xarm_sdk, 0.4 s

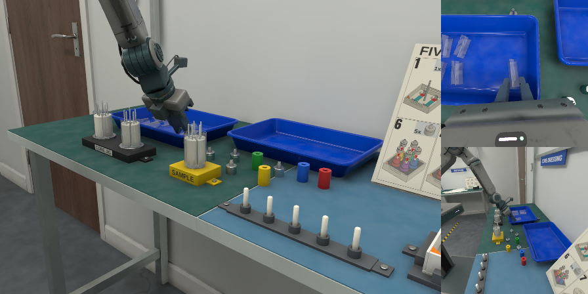R 653 148 41, 53 20 -83, 38 -93 1, 21. Base. Camera 210 -678 304, 53 79 -31, 83 -55 2
arm.set_servo_cartesian([652.7, 148.1, 40.7, 179.0, -34.2, 22.6])
arm.set_gripper_position(162)
base.move(0.0, 0.0, 0.0)

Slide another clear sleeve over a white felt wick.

arm.set_servo_cartesian([620.5, 147.7, 122.7, 161.8, -19.1, 29.5])
arm.set_gripper_position(154)
base.move(0.1, 0.0, 0.0)
